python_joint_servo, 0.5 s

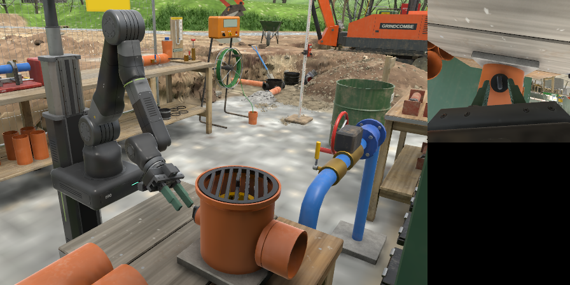R joints 7 37 112 3 -30 161, 604 -136 95, 86 -13 -49, 0 97 -26, 37. Torso joints 387. Base. Camera 1155 -741 577, -56 75 -35, 80 60 1
arm.servo_j([0.117, 0.648, 1.949, 0.058, -0.519, 2.804])
arm.gripper.move(0.037)
torso.move(0.387)
base.move(0.000, 0.000, 0.000)

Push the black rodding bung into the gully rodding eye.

arm.servo_j([0.137, 0.400, 2.052, 0.029, -0.372, 2.820])
arm.gripper.move(0.110)
